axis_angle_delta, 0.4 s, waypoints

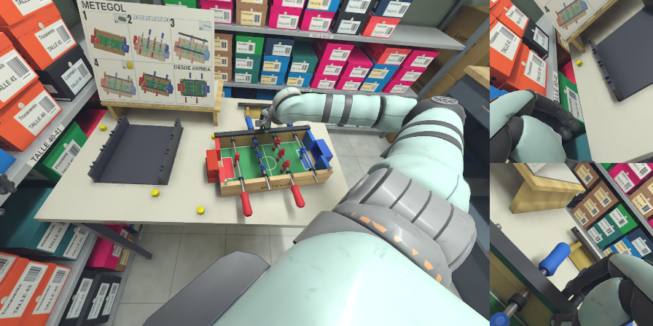R 424 -444 85, 0 1 -100, 88 -47 0, 15, tips 12 26 105, 18 54 106, 3 54 105. L 528 201 172, 0 0 -100, -94 35 0, 36, tips 13 -15 104, 18 -64 106, 3 -64 106. Base. Head -40 49. Camera 110 -51 552, 42 -42 -80, -64 -77 7

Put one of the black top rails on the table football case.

right position: 0.0 0.0 0.0; gripper: 2.3; thumb: 0.0 -0.4 0.0; index: 0.0 0.3 0.0; middle: 0.0 0.5 0.0
left position: 0.0 0.0 0.0; gripper: 3.6; thumb: 0.0 0.0 0.0; index: 0.0 0.0 0.0; middle: 0.0 0.0 0.0
base: 0.0 0.0 0.0
